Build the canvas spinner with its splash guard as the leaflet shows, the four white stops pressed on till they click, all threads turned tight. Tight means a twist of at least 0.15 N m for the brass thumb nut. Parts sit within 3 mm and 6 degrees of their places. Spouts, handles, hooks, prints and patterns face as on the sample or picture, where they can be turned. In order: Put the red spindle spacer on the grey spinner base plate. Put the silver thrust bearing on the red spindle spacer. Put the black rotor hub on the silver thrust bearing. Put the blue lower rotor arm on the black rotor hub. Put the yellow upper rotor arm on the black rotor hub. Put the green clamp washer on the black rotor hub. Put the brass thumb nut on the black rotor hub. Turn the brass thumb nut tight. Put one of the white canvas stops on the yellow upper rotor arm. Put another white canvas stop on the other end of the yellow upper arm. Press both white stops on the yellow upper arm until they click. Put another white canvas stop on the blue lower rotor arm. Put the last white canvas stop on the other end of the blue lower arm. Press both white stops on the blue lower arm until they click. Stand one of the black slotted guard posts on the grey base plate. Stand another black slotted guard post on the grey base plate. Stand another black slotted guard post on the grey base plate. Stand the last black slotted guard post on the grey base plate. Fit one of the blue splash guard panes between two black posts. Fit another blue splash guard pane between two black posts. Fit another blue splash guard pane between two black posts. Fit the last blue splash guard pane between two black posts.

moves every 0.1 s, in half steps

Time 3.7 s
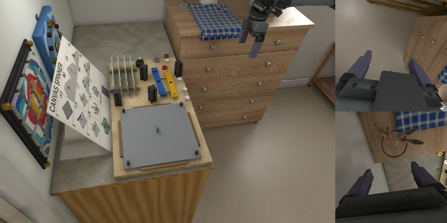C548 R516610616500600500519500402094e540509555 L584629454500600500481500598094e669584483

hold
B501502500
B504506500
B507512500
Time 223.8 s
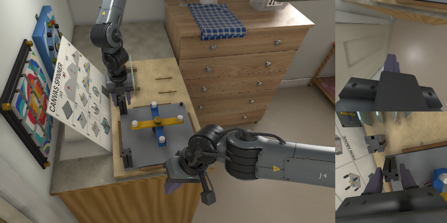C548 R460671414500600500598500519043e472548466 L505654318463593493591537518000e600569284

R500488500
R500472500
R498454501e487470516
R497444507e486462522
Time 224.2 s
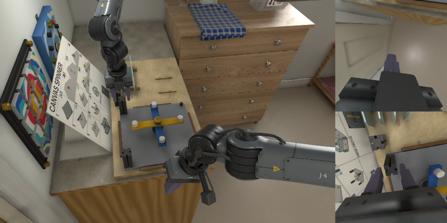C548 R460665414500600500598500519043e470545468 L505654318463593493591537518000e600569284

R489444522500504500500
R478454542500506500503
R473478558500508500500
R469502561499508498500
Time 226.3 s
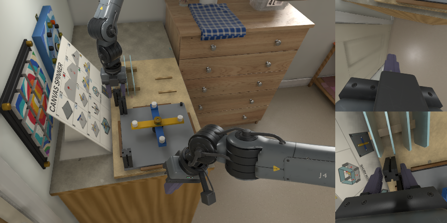C548 R452674429500600500599500514046e473547473 L505654318463593493591537518000e600569284

R500500500500500500460
R500500500500500500460
R500500500500500500460
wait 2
R500500500500500500467
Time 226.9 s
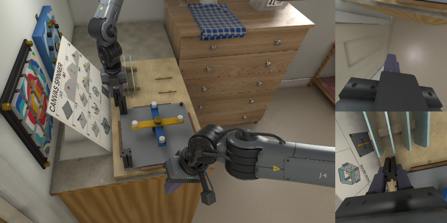C548 R452674429500600500599500514030e473547473 L505654318463593493591537518000e600569284

hold
hold
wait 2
R500488500
R500474500
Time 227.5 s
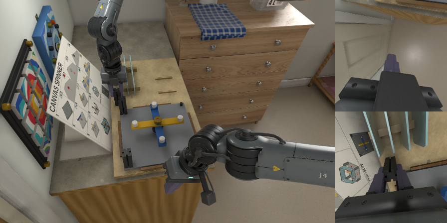C548 R452672429500600500599500514029e473547473 L505654318463593493591537518000e600569284

R506456501
R517446500
R538450498
R558458496502498499500e500476532
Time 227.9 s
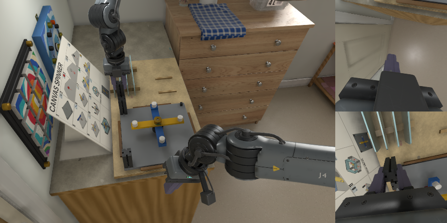C548 R458661429500600500599500515029e472541480 L505654318463593493591537518000e600569284

R580468495e504486527
R593476496e510496527
R601480495499498498500e512502524
R601478495e511504519
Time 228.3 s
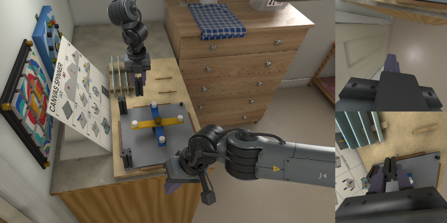C548 R479656428500600500599500516029e474539486 L505654318463593493591537518000e600569284

R601476495e512508514
R601478495500498500500e510512507
R601478495e510518500
R599478494e508522494
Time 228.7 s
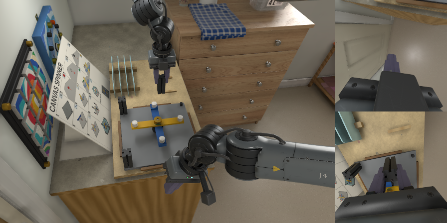C548 R501651427500600500599500517029e476542488 L505654318463593493591537518000e600569284

R594480495500498500500e508524487
R587486495e507528483
R568504496
R549522497
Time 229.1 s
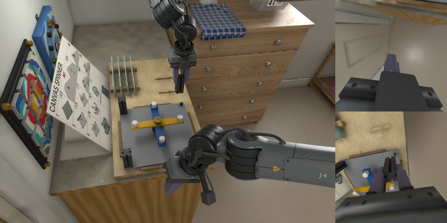C548 R518650426500600500598500518029e478548485 L505654318463593493591537518000e600569284

R529540499
R512548499
R502542499499498498500
R500530500
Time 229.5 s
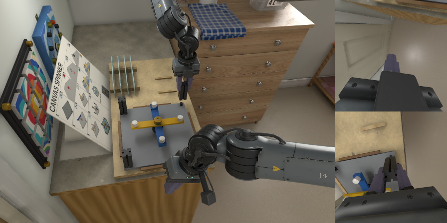C548 R521659426501600500598500518029e481553484 L505654318463593493591537518000e600569284

R498516501500500500500
hold
hold
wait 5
R501502502501500502500
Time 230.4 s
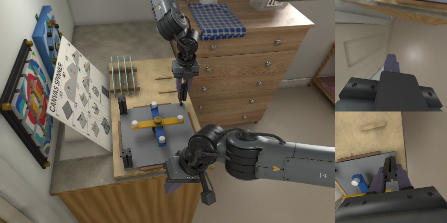C548 R521660426500600500598500518029e482554483 L505654318463593493591537518000e600569284

R501504502
R503506500
R500508500
R500508500
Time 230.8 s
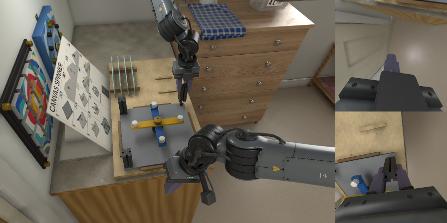C548 R521662426500600501598500518029e482555483 L505654318463593493591537518000e600569284

R500510500
R500510500
R499510498
R499510498
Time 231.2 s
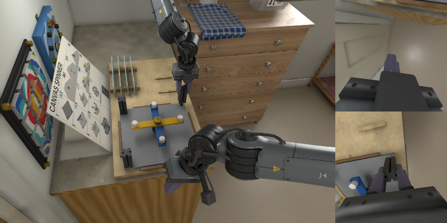C548 R521664426500600500598500518029e483556483 L505654318463593493591537518000e600569284

R500510500e509508506
R501510502e515510511
R501510502e513508508
R500510500
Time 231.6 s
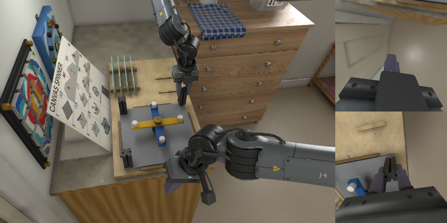C548 R521666426500600501598500518029e485557484 L505654318463593493591537518000e600569284

R500510500
R500510500
hold
hold
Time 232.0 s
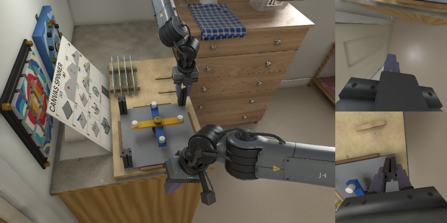C548 R521668426500600500598500518029e485558484 L505654318463593493591537518000e600569284

hold
R500508500
R500514500
R501518502
R501520502
